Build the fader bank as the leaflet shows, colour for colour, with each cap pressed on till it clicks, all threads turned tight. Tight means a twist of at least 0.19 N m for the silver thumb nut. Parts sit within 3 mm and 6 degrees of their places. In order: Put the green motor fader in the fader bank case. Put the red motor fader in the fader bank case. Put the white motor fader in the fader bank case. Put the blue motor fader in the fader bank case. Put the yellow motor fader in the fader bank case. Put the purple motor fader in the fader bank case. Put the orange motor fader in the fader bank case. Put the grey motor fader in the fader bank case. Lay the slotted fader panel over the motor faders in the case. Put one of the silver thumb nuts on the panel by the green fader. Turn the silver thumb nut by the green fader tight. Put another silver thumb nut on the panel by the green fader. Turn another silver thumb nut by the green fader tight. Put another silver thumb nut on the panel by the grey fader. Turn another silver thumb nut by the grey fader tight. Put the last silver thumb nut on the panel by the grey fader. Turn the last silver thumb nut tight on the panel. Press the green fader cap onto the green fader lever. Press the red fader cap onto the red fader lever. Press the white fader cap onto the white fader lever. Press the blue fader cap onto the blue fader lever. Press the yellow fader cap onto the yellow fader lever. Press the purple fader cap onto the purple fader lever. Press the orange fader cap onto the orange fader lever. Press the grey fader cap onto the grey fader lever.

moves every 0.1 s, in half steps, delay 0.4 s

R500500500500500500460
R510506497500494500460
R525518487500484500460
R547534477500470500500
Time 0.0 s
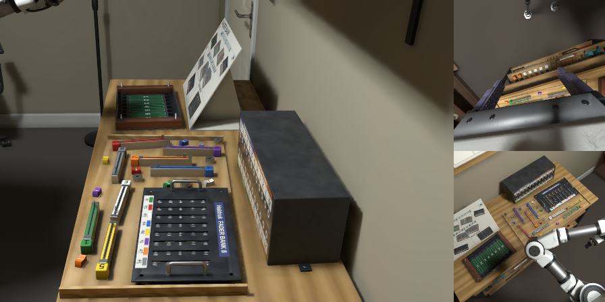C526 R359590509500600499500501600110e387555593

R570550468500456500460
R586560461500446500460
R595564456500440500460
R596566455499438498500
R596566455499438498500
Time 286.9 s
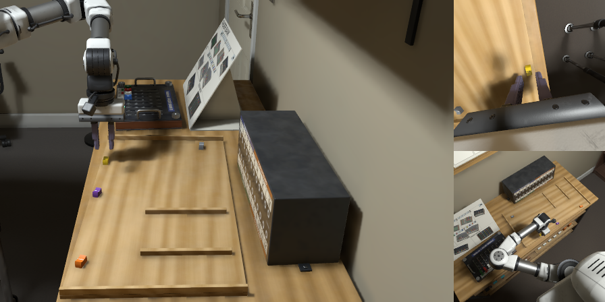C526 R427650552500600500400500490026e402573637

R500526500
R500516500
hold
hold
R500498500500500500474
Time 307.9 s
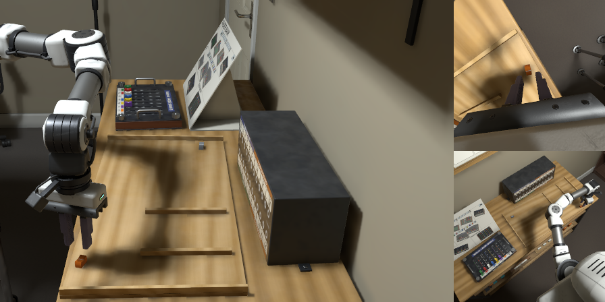C526 R437650447500600500403500523026e425581537

R500534500
R500532500
R500526500
R500516500
hold
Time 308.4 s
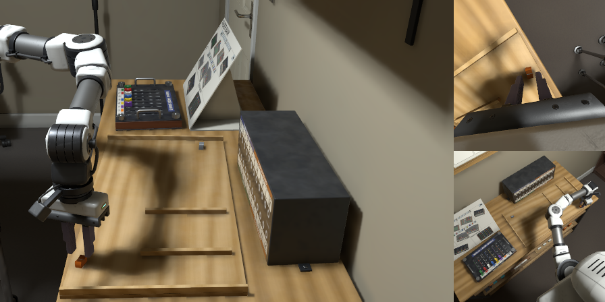C526 R437656447500600500403500523026e425585536

hold
R500500500498500501474
hold
hold
hold
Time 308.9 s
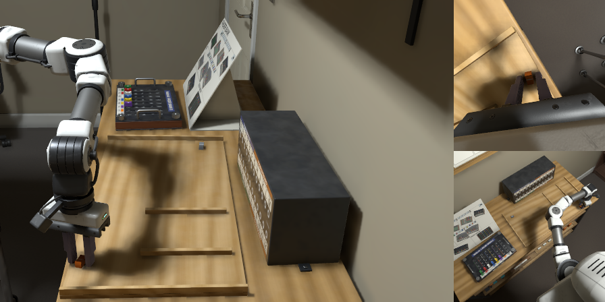C526 R437660447500600500403500523026e425587536

hold
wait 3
R500476500
R501450502
R500420512502498499500
R498406529502492499500
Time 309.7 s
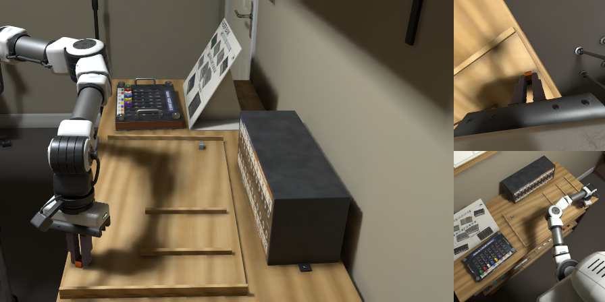C526 R437660447500600499403500523012e425587536

R498428568501478502500
R496466604501468502500
R496492623501462502500
R495500629501460502500
R493502630501460502500
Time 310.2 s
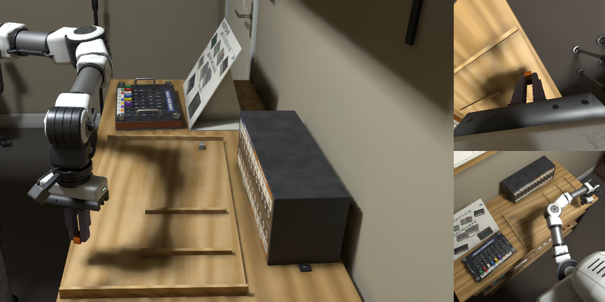C526 R437642452501600499402501518012e427576545

R494502627501460502500
R494502627501460502500
R495502629501460502500
R495502629501460502500e467490622
R494502627501460502500e457492620
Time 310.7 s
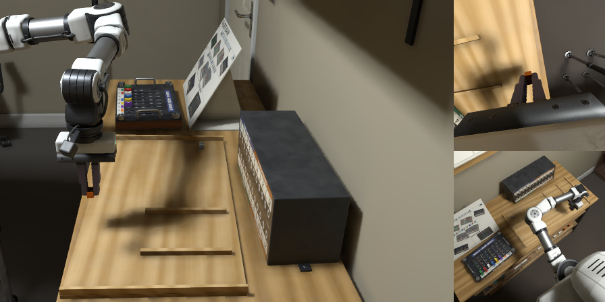C526 R436640485501600499402500483012e430570579

R494500627500460500500e447490615
R494500627500460500500
R495502629501460502500
R495502629501462502500
R495502626501462502500
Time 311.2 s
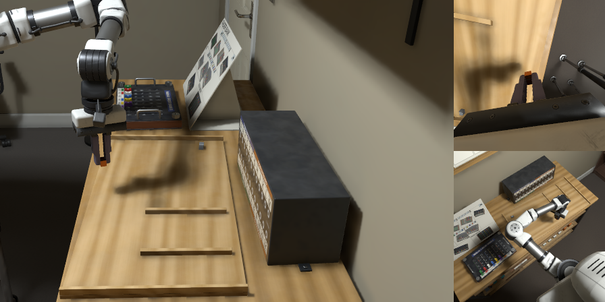C526 R434640520500600499415500448012e420567612

R494500624501460502500
R494500624503460501500
R494500627502462499500
R494500627500462500500
R495500626500460500500
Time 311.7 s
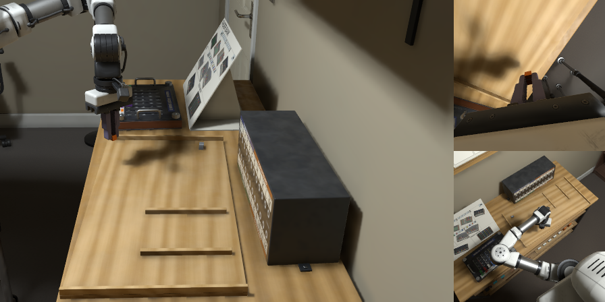C526 R433640555500600499440499420012e396564640

R494502624501460502500e402506539
R494502624501462502500
R495500626502462499500
R495500626502460499500
R494500620501462502500
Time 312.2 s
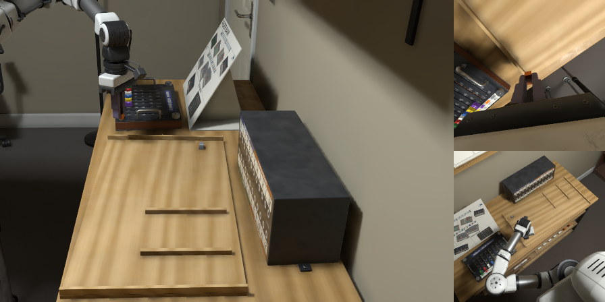C526 R431640589500600499473499404012e367563655

R494502608501466502500
R497516574502478499500
R499526538502490499500
R501520513
R501506502500498500500
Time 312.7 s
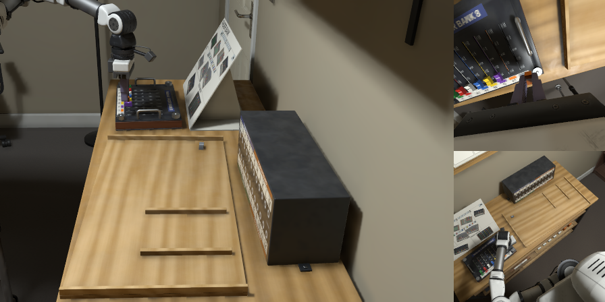C526 R430640623500600499510499400012e347564659

hold
R500500500
R500504500
R500518500
R499530498
